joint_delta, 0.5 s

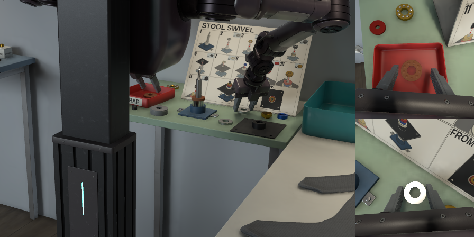R joints 81 51 -110 98 -31 -12 -89, 562 -159 26, 41 32 -85, 62 -78 0, 45. L joints 81 53 -106 100 -38 -23 -70, 575 196 44, 50 -16 -85, -30 -95 1, 65. Torso joints 734. Base. Camera -1122 -642 560, 87 37 -32, 40 -92 3

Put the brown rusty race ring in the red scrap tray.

R589652539670377493563491 L546490512661410441585500 B500500500
